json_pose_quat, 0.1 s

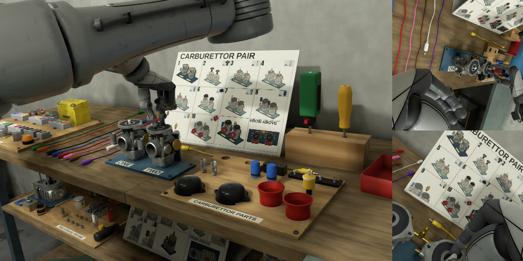R 623 19 951, 4 0 -100, 100 0 4, 0, tips 16 38 134, 18 61 136, 7 47 74, -11 44 66. L 576 361 1089, -58 -80 18, -27 39 88, 22, tips 15 -31 134, 25 -69 136, 6 -70 135, -11 -70 131. Base. Camera -33 -636 1204, 74 60 -30, 61 -79 -8
{"right": {"position": [0.623, 0.019, 0.951], "rotation": [0.015, 0.707, 0.707, 0.015], "gripper": 0.000, "thumb": [0.016, 0.038, 0.134], "index": [0.018, 0.061, 0.136], "middle": [0.007, 0.047, 0.074], "ring": [-0.011, 0.044, 0.066]}, "left": {"position": [0.576, 0.361, 1.089], "rotation": [0.765, 0.548, -0.331, -0.063], "gripper": 0.022, "thumb": [0.015, -0.031, 0.134], "index": [0.025, -0.069, 0.136], "middle": [0.006, -0.070, 0.135], "ring": [-0.011, -0.070, 0.131]}, "base": [0.000, 0.000, 0.000]}

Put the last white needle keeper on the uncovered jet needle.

{"right": {"gripper": 0.005, "thumb": [0.016, 0.033, 0.134], "index": [0.017, 0.066, 0.136], "middle": [0.007, 0.047, 0.075], "ring": [-0.011, 0.044, 0.067]}, "left": {"thumb": [0.015, -0.032, 0.135]}}
